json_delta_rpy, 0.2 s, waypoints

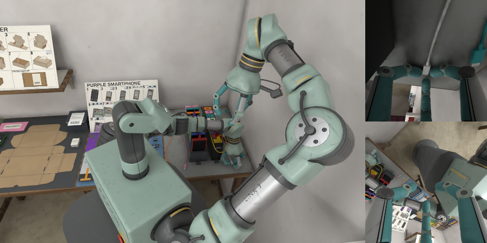R 320 -30 565, -26 3 -97, -96 10 26, 44, tips 0 -30 147, 26 15 147, -26 15 147. L 595 104 1, -7 -23 -97, 97 22 -12, 18, tips 0 17 132, 14 -9 132, -15 -9 133. Base. Camera -110 -373 1002, 46 60 -66, 81 -59 2

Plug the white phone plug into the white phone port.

{"right": {"position": {"x": 0.7, "y": 0.1, "z": -0.2}, "rotation": {"roll": -0.1, "pitch": 0.0, "yaw": 0.0}, "index": {"index_x": 0.1, "index_y": 0.0, "index_z": 0.1}, "middle": {"middle_x": 0.2, "middle_y": 0.0, "middle_z": 0.1}}, "left": {"position": {"x": -0.5, "y": -0.6, "z": -1.8}, "rotation": {"roll": 0.0, "pitch": 0.1, "yaw": 0.0}, "grip": 0.14, "thumb": {"thumb_x": 0.0, "thumb_y": 1.9, "thumb_z": 1.8}, "index": {"index_x": 0.5, "index_y": 0.1, "index_z": 0.7}, "middle": {"middle_x": -0.2, "middle_y": -0.5, "middle_z": 0.4}}, "base": {"forward": 0.0, "left": -0.1, "turn_left": 0.0}}
